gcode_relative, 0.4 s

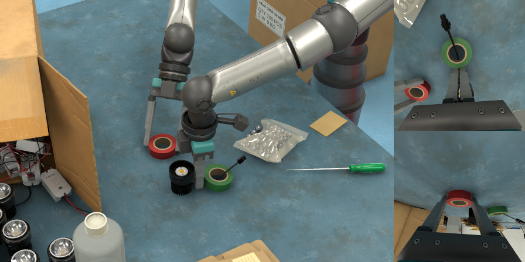R 559 51 16, 46 48 -75, -72 69 0, 59. L 551 183 14, 0 1 -100, 33 95 1, 2. Camera 1058 961 1000, -40 -62 -67, -85 53 2

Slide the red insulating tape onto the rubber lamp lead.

T1 G91 G1 X0.3 Y-0.2 Z15.3 A0.0 B0.0 C0.0 S49.2
T2 G91 G1 X0.0 Y0.0 Z0.0 A0.0 B0.0 C0.0 S0.0
